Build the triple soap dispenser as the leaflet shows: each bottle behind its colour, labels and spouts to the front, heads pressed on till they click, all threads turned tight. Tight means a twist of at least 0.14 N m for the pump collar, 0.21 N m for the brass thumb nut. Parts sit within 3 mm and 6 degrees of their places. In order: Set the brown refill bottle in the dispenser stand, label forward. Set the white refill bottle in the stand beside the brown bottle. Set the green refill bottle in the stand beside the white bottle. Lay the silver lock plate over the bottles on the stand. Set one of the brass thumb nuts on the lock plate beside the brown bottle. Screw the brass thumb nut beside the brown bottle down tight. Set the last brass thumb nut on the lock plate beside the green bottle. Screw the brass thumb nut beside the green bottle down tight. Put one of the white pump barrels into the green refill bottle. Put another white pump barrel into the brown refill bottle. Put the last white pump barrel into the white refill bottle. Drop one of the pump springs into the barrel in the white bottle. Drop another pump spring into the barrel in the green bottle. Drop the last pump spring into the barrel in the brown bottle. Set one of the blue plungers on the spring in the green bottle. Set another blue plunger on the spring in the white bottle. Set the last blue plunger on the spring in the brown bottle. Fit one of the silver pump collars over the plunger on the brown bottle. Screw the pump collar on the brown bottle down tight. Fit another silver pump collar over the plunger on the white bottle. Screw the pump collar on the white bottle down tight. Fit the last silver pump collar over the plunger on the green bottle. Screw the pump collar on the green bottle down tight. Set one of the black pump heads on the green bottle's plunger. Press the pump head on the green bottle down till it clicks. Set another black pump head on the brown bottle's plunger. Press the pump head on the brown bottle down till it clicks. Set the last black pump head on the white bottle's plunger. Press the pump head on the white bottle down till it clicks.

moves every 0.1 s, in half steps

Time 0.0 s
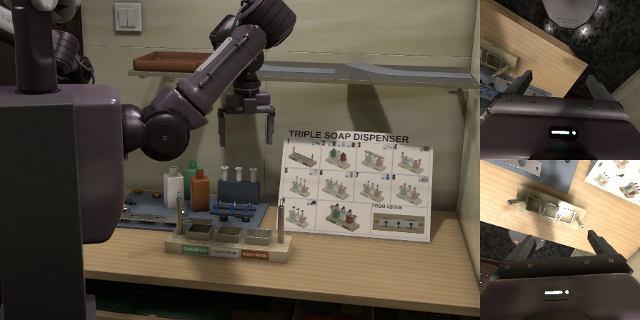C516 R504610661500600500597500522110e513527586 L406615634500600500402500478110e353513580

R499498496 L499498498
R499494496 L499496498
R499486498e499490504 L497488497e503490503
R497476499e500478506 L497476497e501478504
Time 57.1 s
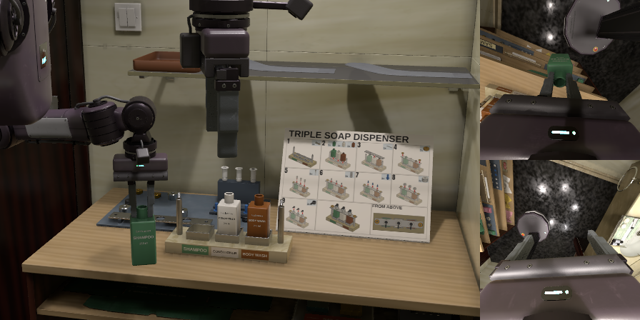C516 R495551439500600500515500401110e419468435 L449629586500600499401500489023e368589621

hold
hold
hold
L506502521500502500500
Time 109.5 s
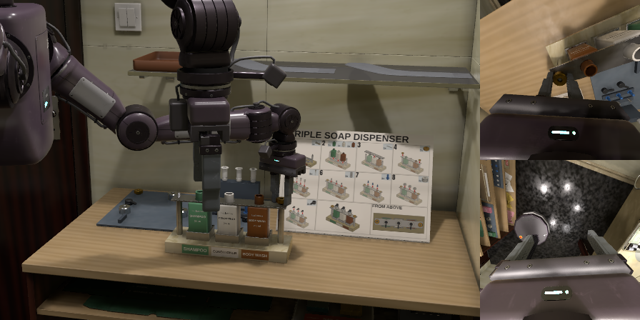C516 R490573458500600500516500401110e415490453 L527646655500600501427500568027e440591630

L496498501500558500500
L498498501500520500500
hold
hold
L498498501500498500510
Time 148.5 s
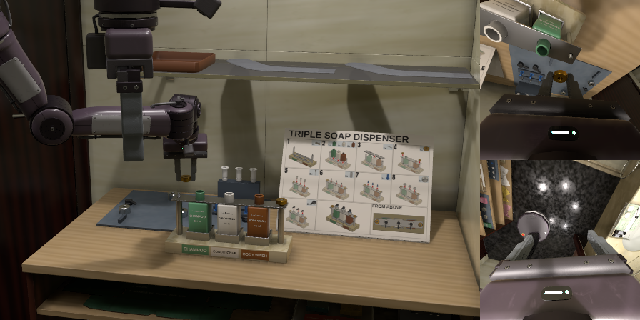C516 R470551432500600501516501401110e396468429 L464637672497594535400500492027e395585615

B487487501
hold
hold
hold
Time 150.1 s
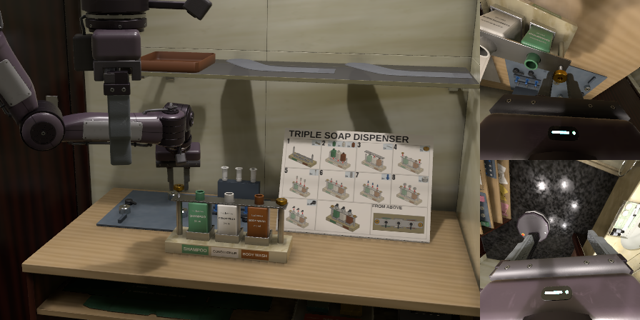C516 R469551430500600500517500401110e393468425 L461642669497594534400500493027e392586608

L501508502500530500500
L499508503500534500500
L498510501500536500500
L500510500502536499500
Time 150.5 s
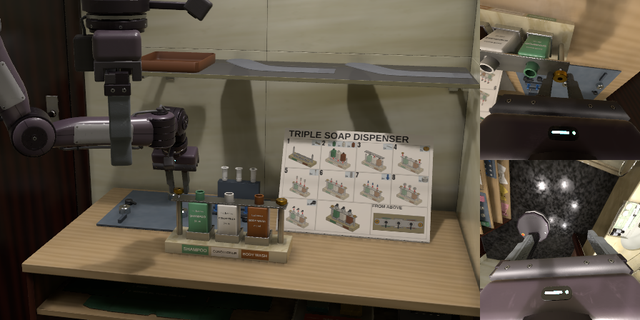C516 R469551430500600500517500401110e394468426 L461644669506594534402500518027e387589605

L501506502502534499500
L500502500499520498500
hold
hold
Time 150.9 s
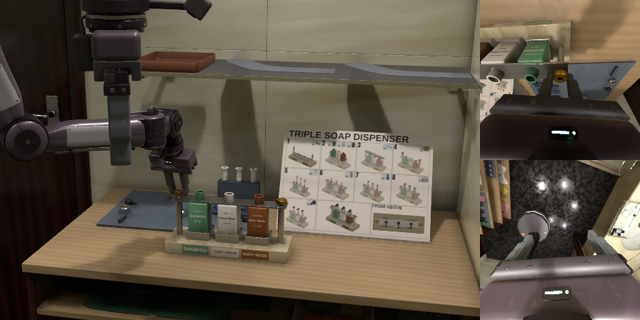C516 R469551430500600500517500401110e394468426 L461645669511594533406500533027e384590602

L498502501500500500510
L498502501500500500509
hold
hold
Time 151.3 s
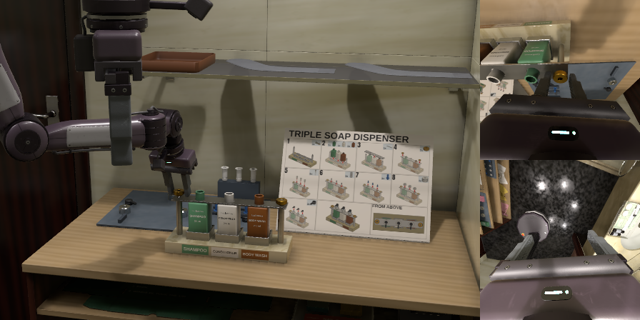C516 R469551430500600500517500401110e394468426 L462645669511594533406500533037e384590602

hold
hold
L496498501498500501500
L496500501492500503500
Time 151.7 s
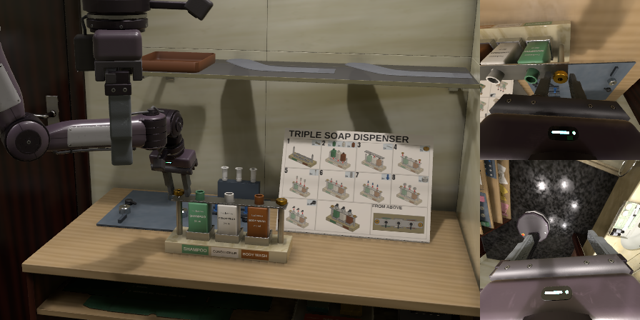C516 R469551430500600500517500401110e393468426 L461646669511594531406500533036e384590602

L498500501487500505500
L499500498479500508500
L497500497474500510500
L497500497472500510500
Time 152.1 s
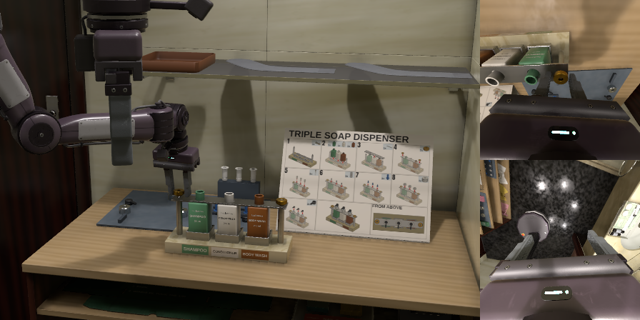C516 R469551430500600500517500401110e394468426 L462646668505599515406499533036e389588606

L495498498474500510500
L495498498479500506500
L495498498484494504500
L497498499492468503500
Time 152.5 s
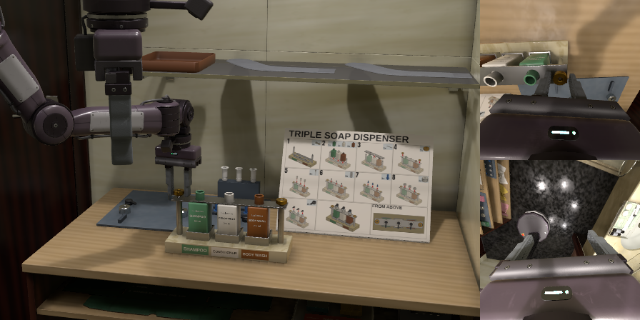C516 R469551430500600500517500401110e393468425 L461646668500600501404500528036e395584610

L497498499498440501500
L497498499500428500500
L497498499500426500500
L498498501500424500500
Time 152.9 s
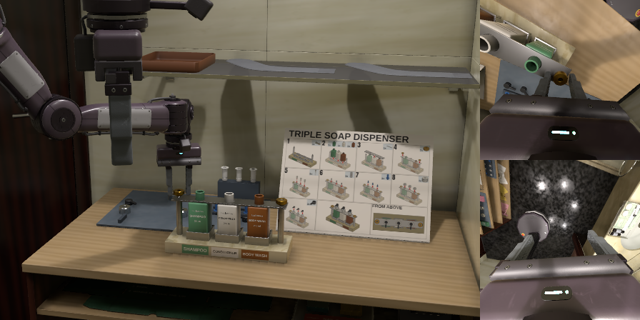C516 R469551430500600500517500401110e393468425 L461646668499600500404500473036e399581610

L498500501500430500500
L498498501500458500500
hold
hold
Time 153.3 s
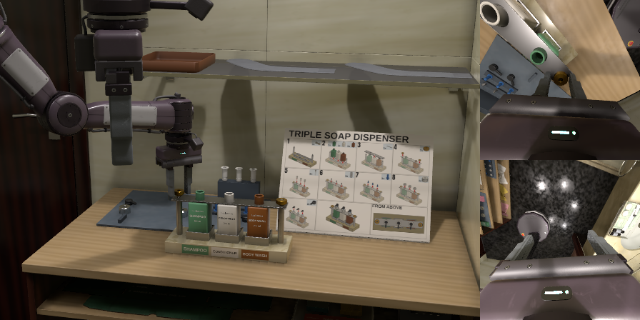C516 R469551430500600500517500401110e393468425 L461646668499600500414499449036e403579610

L496500499500502500487
hold
L497498499500500500500
hold
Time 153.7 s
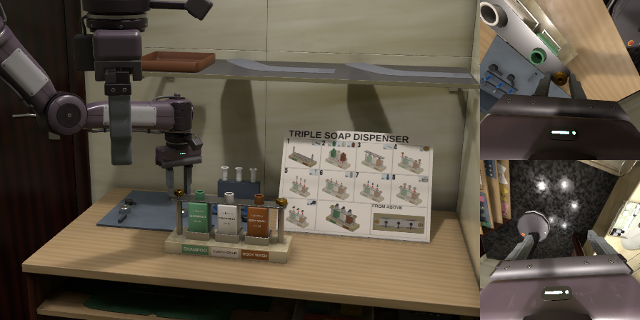C516 R469551430500600500517500401110e393468425 L461646668499600500414499449032e403579610

L498498501
hold
L499500503500508500500
L499500503500544500500
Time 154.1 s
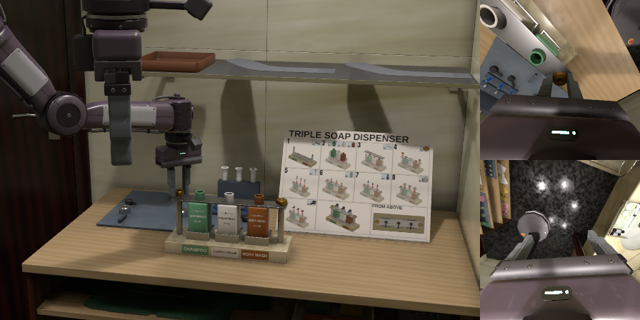C516 R469551430500600500517500401110e393468425 L461646668499600500411499455027e403579610

L499500503500584500500
L499500503500602500500
L499500503499604498500
L499500503500604500500
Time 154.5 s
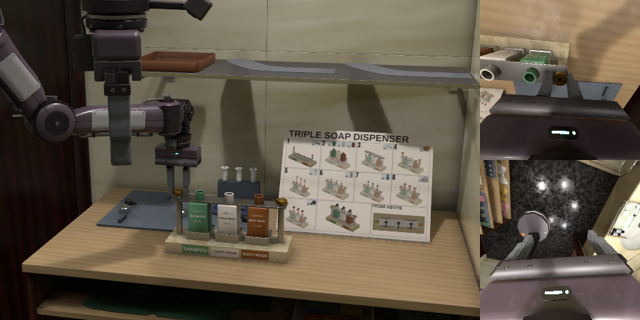C516 R469551430500600500517500401110e394468426 L461646668500600500402500520027e396583610

L499500503502604499500
L499500503502604499500
L501500502500604500500
L501500502500604500500
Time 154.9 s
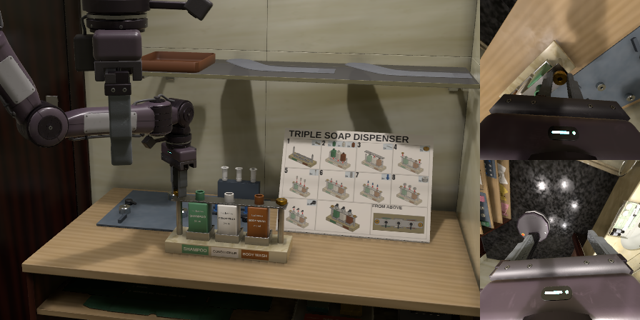C516 R469551430500600500517500401110e394468426 L461646668500600500455500590027e392585611

L498500501500604500500
L498500501500604500500
L498500501500604500500
L498500501500602500500
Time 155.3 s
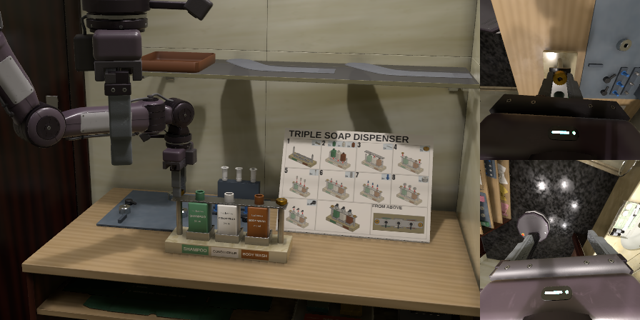C516 R469551430500600500517500401110e394468426 L461646668500600500534500594027e390586612

L498500501500602500500
L498500501500602500500
L499500503500602500500
L499500503500604500500
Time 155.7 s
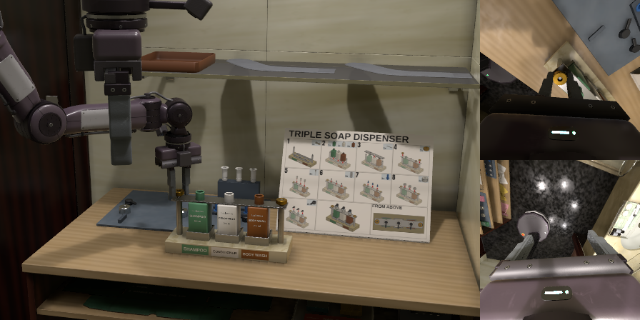C516 R469551430500600500517500401110e394468426 L461646667500600500591500541027e390585615

L499500503499596498500
L499498503500558500500
L499498503500518500500
hold
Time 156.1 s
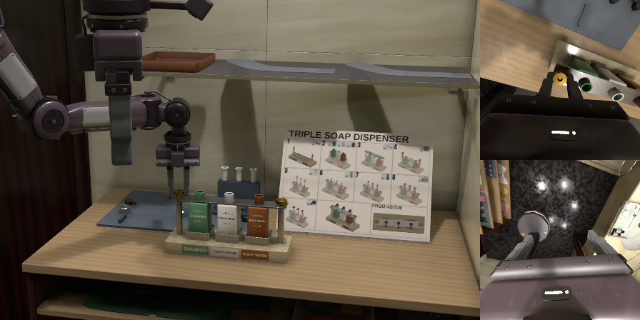C516 R469551430500600500517500401110e394468426 L461646667500600499600500506027e390583617

hold
L499498503500498500510
hold
hold
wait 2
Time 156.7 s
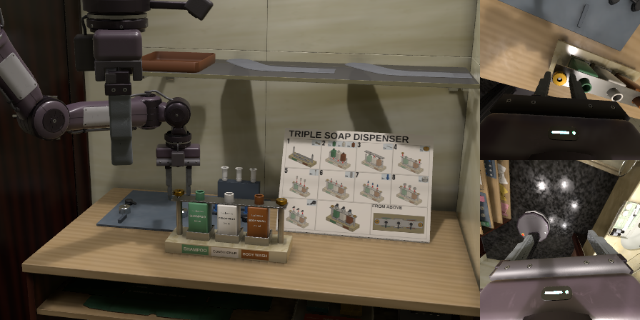C516 R469551430500600500517500401110e394468426 L461646668500600499600500506037e390583618

L498500501
L497500499500476500500
L497498499500434500500
L497498499500406500500
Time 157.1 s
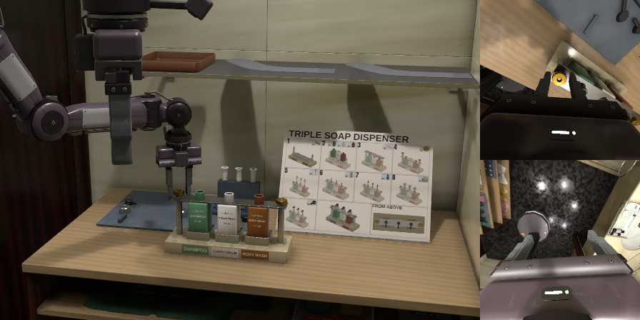C516 R469551431500600500517500401110e393468426 L461646668500600499592500539037e390584616

L497498499502398499500
L498500501502398499500
L498500501500398500500
L498498501500398500500
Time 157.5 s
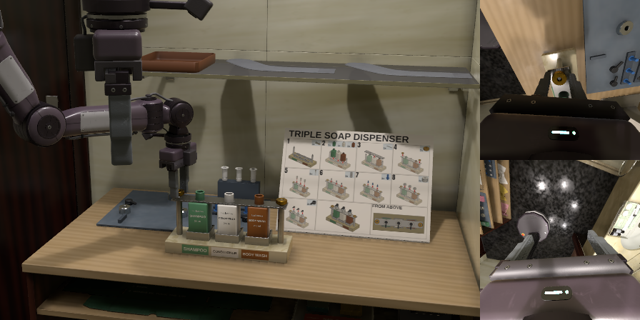C516 R469551430500600500517500401110e393468426 L461646668501600500546500589037e389586613

L497500499500398500500
L497500499500398500500
L496498501500398500500
L498498501500398500500
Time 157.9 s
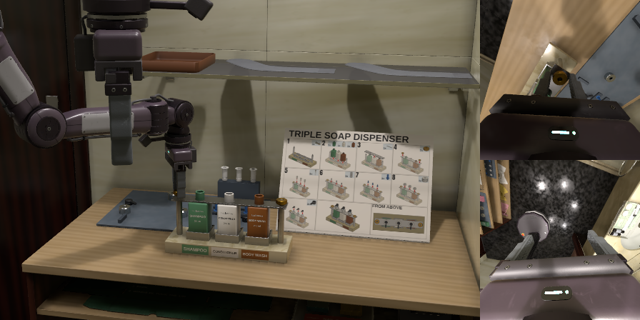C516 R469551430500600500517500401110e393468426 L461646668500600500459500591037e390586611

L498498501500398500500
L498498501500400500500e525488499
L498500501500400500500
L497500499501398502500
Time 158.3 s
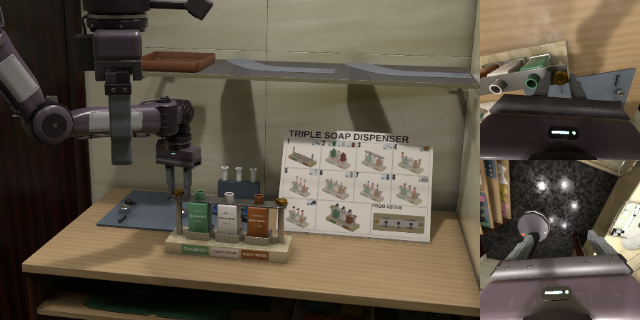C516 R469551430500600500517500401110e393468426 L461646668500600500406500535037e395584610

L498498501501398502500
L496498501500398500500
L496498499500398500500
L496498501500398500500
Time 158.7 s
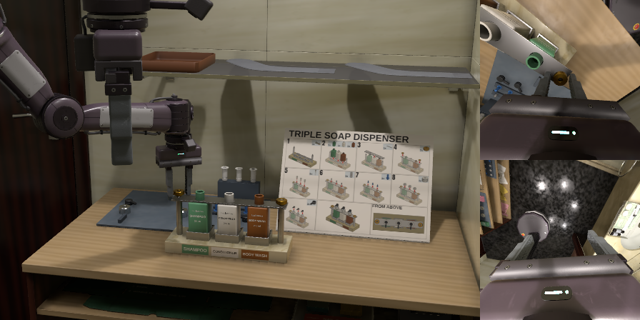C516 R469551430500600500517500401110e393468425 L461646668500600500410500457037e401581610

L498498501500400500500
L497500499500400500500
L497498499500398500500
L497498499500398500500
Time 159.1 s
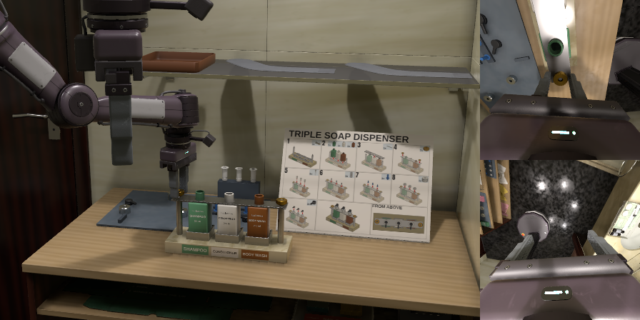C516 R469551430500600500517500401110e393468425 L461646668500600500467500405037e409575609

L497498499500400500500
L498498501500400500500
L498498501500398500500
L497498499500422500500
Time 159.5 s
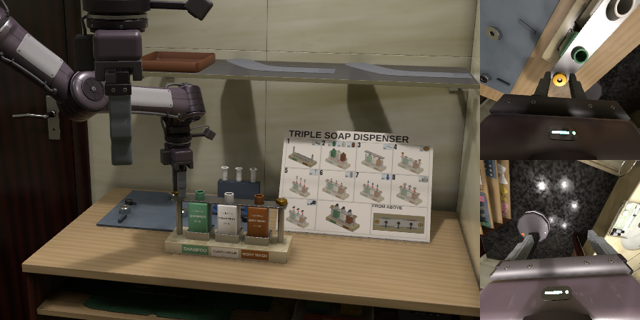C516 R469551430500600500517500401110e393468425 L461646668500600499535499406037e415569608

L496498499501464502500
hold
L497498503500500500500
L497498503500500500487
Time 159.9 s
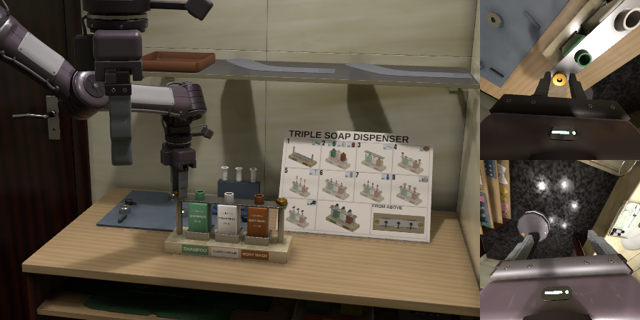C516 R469551430500600500517500401110e393468425 L461646668500600500550500413037e416568608

L498500501
L497500499
hold
L497498499
hold
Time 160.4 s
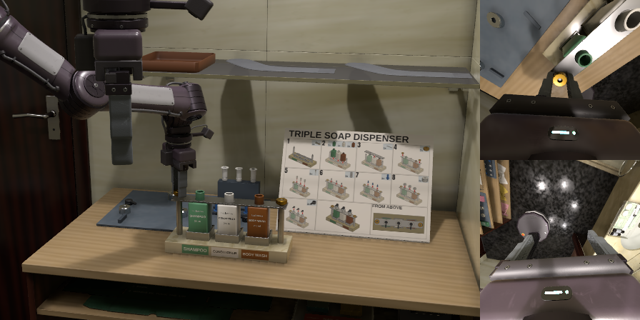C516 R469551431500600500517500401110e393468425 L461646668499600500550500413027e416568608

L497498499499526498500
L497498499499568498500e485516506
L497498499500598500500
L496498501500606500500
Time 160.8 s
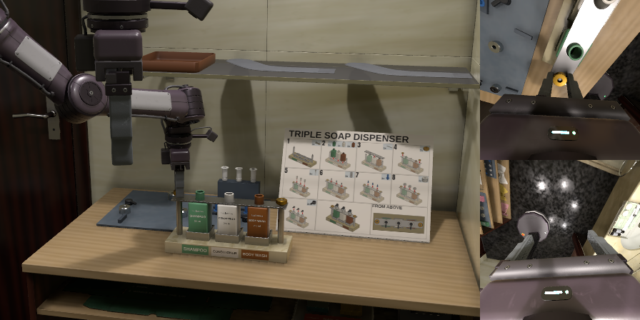C516 R469551431500600500517500401110e393468426 L461646668499600500506500400027e413571608

L496498501500606500500
L496498501500606500500
L496498501500606500500e465524509
L497498503500606500500
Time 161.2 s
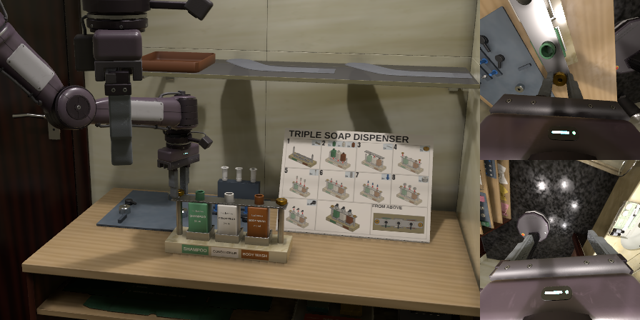C516 R469551430500600500517500401110e393468425 L461646668500600500431500428027e406577609

L497498503500606500500
L497498503500606500500
L499498503500606500500
L499498503500606500500
